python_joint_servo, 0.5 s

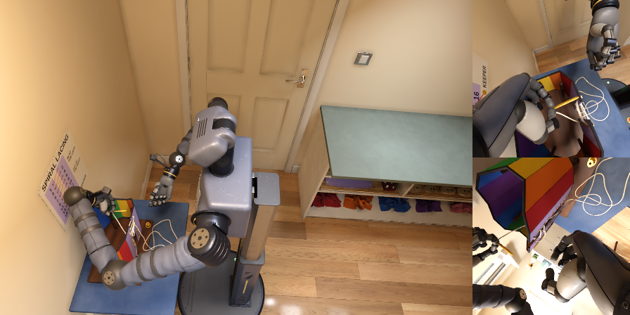R joints 2 65 -52 130 94 -11 115, 335 -70 332, 28 92 28, 18 23 -96, 6, tips 17 32 106, 18 62 108, 6 43 74, -10 40 66, -21 39 59. L joints 60 12 -59 80 80 -94 -17, 470 -13 337, -36 24 -90, -8 95 29, 0, tips 17 -37 106, 19 -52 108, 7 -44 67, -10 -41 60, -22 -40 54. Torso joints 922. Base. Camera 46 649 1600, -4 -61 -79, -100 -3 7
right.servo_j([0.040, 1.140, -0.901, 2.270, 1.642, -0.188, 2.002])
right.gripper.move(0.006)
right.move_thumb(0.017, 0.032, 0.106)
right.move_index(0.018, 0.062, 0.108)
right.move_middle(0.006, 0.043, 0.074)
right.move_ring(-0.010, 0.040, 0.066)
right.move_little(-0.021, 0.039, 0.059)
left.servo_j([1.040, 0.211, -1.023, 1.389, 1.397, -1.646, -0.305])
left.gripper.move(0.000)
left.move_thumb(0.017, -0.037, 0.106)
left.move_index(0.019, -0.052, 0.108)
left.move_middle(0.007, -0.044, 0.067)
left.move_ring(-0.010, -0.041, 0.060)
left.move_little(-0.022, -0.040, 0.054)
torso.move(0.922)
base.move(0.000, 0.000, 0.000)

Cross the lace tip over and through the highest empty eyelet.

right.servo_j([0.081, 1.072, -0.942, 2.170, 1.662, -0.232, 1.986])
left.servo_j([0.999, 0.203, -1.047, 1.342, 1.364, -1.596, -0.356])
left.move_thumb(0.017, -0.040, 0.105)
left.move_index(0.019, -0.050, 0.107)
